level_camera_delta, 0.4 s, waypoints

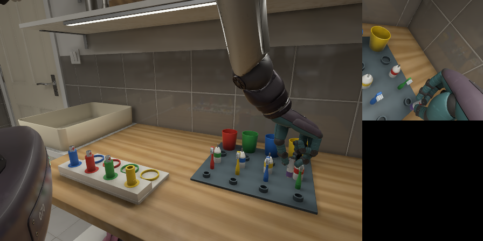R 251 235 434, 0 100 0, 100 0 4, 6, tips 16 35 124, 21 56 125, 4 57 125, -10 40 66, -21 39 60. Base. Camera 351, -1 29 96, 100 3 0

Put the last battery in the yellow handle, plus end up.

R346449517500500500494t500508498i500496499m501495499r500500500l500500500 B500500500
